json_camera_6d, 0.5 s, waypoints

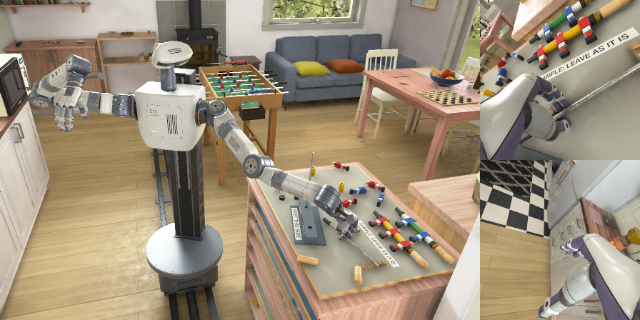R -641 -147 1405, -2 87 49, -18 48 -86, 96, tips 15 -12 123, 21 106 124, 4 106 125, -13 107 122, -28 104 102. L 391 283 1341, -2 87 49, -88 21 -42, 19, tips 15 -30 124, 24 -63 125, 6 -63 126, -9 -40 66, -21 -39 59. Base. Camera 932, 2 -87 -49
{"right": {"position": [-0.641, -0.147, 1.405], "rotation": [0.983, 0.104, -0.148, -0.180, 0.482, -0.858], "gripper": 0.096, "thumb": [0.015, -0.012, 0.123], "index": [0.021, 0.106, 0.124], "middle": [0.004, 0.106, 0.125], "ring": [-0.013, 0.107, 0.122], "little": [-0.028, 0.104, 0.102]}, "left": {"position": [0.391, 0.283, 1.341], "rotation": [0.470, 0.439, -0.766, -0.883, 0.215, -0.418], "gripper": 0.019, "thumb": [0.015, -0.030, 0.124], "index": [0.024, -0.063, 0.125], "middle": [0.006, -0.063, 0.126], "ring": [-0.009, -0.040, 0.066], "little": [-0.021, -0.039, 0.059]}, "base": [0.000, 0.000, 0.000]}

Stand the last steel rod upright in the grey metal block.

{"right": {"position": [-0.641, -0.147, 1.405], "rotation": [0.983, 0.104, -0.148, -0.180, 0.482, -0.858], "gripper": 0.096, "thumb": [0.015, -0.012, 0.123], "index": [0.021, 0.106, 0.124], "middle": [0.004, 0.106, 0.125], "ring": [-0.013, 0.107, 0.122], "little": [-0.028, 0.104, 0.102]}, "left": {"position": [0.391, 0.283, 1.341], "rotation": [0.470, 0.439, -0.766, -0.883, 0.215, -0.418], "gripper": 0.000, "thumb": [0.015, -0.038, 0.124], "index": [0.024, -0.053, 0.125], "middle": [0.006, -0.054, 0.125], "ring": [-0.009, -0.040, 0.066], "little": [-0.021, -0.039, 0.059]}, "base": [0.000, 0.000, 0.000]}
